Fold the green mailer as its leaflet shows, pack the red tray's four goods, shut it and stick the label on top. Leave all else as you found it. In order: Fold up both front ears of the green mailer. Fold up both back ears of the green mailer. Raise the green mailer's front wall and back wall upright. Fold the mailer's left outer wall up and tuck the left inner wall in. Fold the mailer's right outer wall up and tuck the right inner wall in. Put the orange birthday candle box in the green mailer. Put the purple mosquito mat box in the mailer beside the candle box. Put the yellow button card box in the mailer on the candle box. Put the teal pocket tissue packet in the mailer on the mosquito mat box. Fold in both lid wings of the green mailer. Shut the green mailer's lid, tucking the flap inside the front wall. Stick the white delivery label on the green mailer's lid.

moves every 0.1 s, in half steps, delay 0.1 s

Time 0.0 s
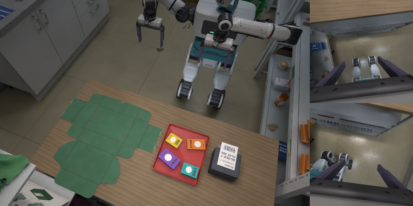C557 R488721503500600500406500533128e476667576 L573713452500600500405500533128e647658444

hold
R500494500 L500494500
R500480500e500482500 L500480500e500482500
R500464500e500464500 L500464500e500464500
R500454500e500454500 L500454500e500454500
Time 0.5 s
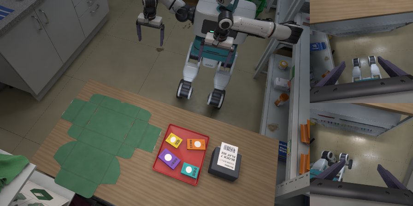C557 R488717503500600500406500533128e476662576 L573709452500600500405500533128e647654444

R500452500e502452499 L500450500e498454501
R500452500e502454499 L500452500e498456501
R500460500e500460500 L500462500e500460500
R500476500e496470500 L500476500e501468497
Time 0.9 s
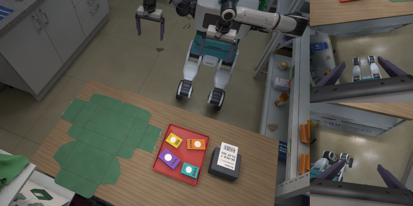C557 R488707503500600500406500533128e476655576 L573700452500600500405500533128e647647444

L500492500
hold
hold
hold
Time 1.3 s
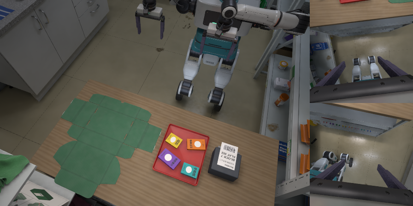C557 R488706503500600500406500533128e476651576 L573698452500600500405500533128e647643444

hold
R500500500
R500502500499502498500
R497504499498504497500
R497504499497506495500
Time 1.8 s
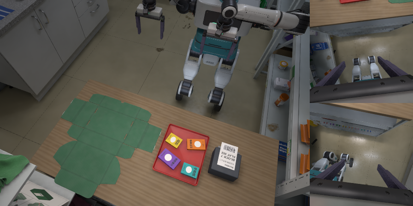C557 R488706503501600499406501534128e475652577 L573698452500600500405500533128e647643444

R496506497496508493500
R496510497494512490500
R497514495493514488500
R500516491492514486500
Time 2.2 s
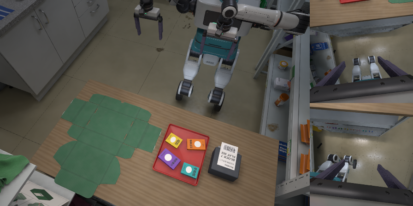C557 R488708502508599494410510542128e473659579 L573698452500600500405500533128e647643444

R501518486491514484500e487546505
R505520481492514482500e483554498
R510522476494512481500e481558490
R516524471495510480500e479560479
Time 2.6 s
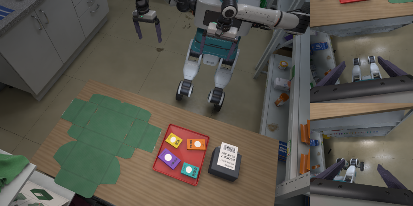C557 R489713498521597487417525550128e470670578 L573698452500600500405500533128e647643444

R522524465495508480500e479560471
R528522459496508481500e479554462
R535518455499504482500
R540516452500500484500e482544444 Le500500500
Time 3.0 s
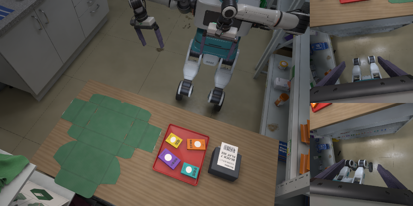C557 R494717491533593484424536553128e467680573 L573698452500600500405500533128e647643444

R542514449502498487500e482534435
R548508446504498491500e485522428
R551506448504496495500e490512421
R551502451505494502500e494500419
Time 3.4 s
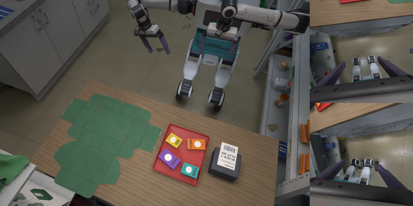C557 R505720478542590488426541553128e463689554 L573698452500600500405500533128e647643444

R548500455507494505500e497488421
R543498458508494509500e501476424
R539498462507494512500e507466430 Le503498501
R534496467506496515500e511458437
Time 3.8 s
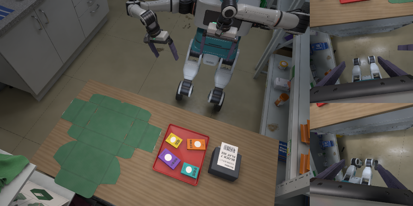C557 R514720470537593495422534552128e463686540 L573698452500600500405500533128e647643444

R526494469505498520500e513454442
R519494473503500521500e518450446
R512494477503502521500e519452455
R505492481503502521500e520454461
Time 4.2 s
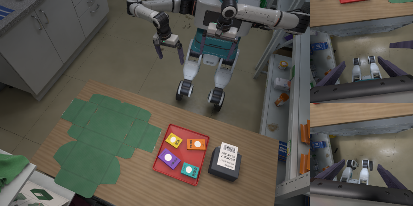C557 R520718463521598499417518552128e467673525 L573698452500600500405500533128e647643444

R502492483503502521500e521452468
R499492487502504520500e520456475
R496492489500504516500e516462484
R495492491501502513500e514470488
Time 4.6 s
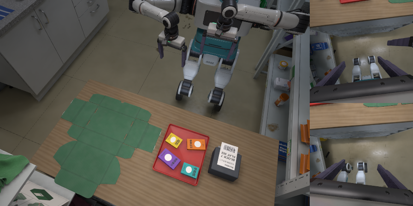C557 R520717460507600500416506554128e471666520 L573698452500600500405500533128e647643444

R496494493499502510500e511478491
R497496495499502507500e507484496
hold
hold
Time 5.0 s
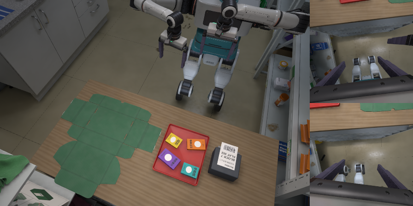C557 R519715459500600500417500555128e473660518 L573698452500600500405500533128e647643444

hold
B500500499
B501500494
B502500486
B503500477
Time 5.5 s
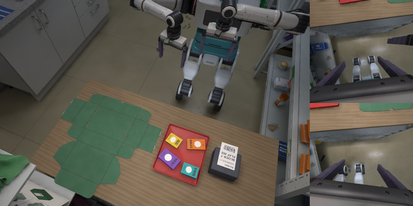C557 R517715460500600500418500557128e473660520 L571698452500600500406500535128e645643443

R498500501 L498500501 B504500468
L498500501 B505500461
R498500501 B506500454
B507499447
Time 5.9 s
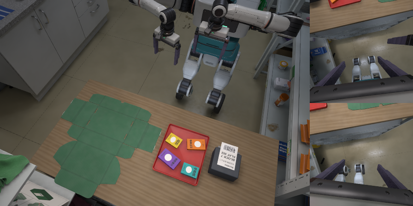C557 R509715467500600500424500565128e471660529 L562698454500600500410500543128e636643438

B508499440
R498500501 L498500501 B509500435
B510500430
B510499426
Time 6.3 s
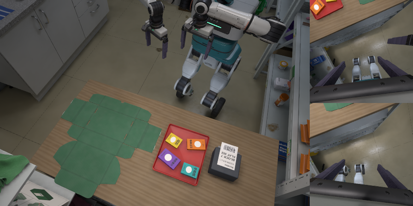C557 R495715483500600500437500578128e469660549 L545698459500600500420500559128e616643431

L498500501 B510499423
B510499421
R501500502 B511499419
B511499418
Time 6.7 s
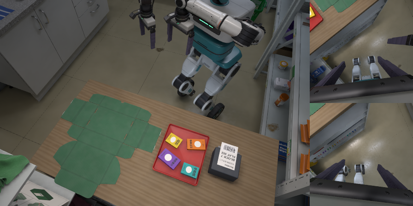C557 R481715508500600500460500592128e475660582 L523698473500600500438500579128e580643426

B511500419
B511500420
B510499422
B510499425
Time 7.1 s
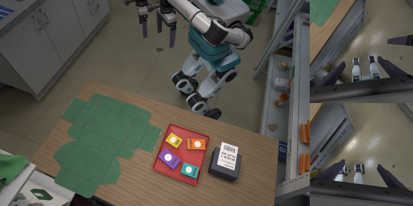C557 R476715531500600500481500598128e484660602 L508698487500600500457500590128e558643429

R500500500 B510499429
B509499433
B508500438
B507500444
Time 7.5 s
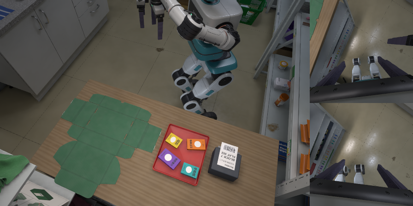C557 R475716554500600500502500600128e498660622 L497698505500600500477500597128e533643437

B506500451
B506500459
B505500466
R499500498 L501500497 B504500474
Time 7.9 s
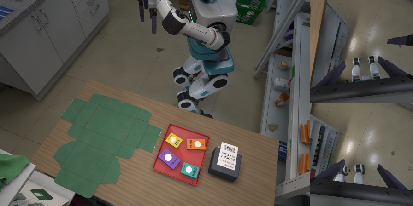C557 R477716570500600499516500599128e511660634 L492698517500600500491500600128e517643446

B502500482
R501500497 L501500497 B501500491
B503500497
R499500498 B509500500
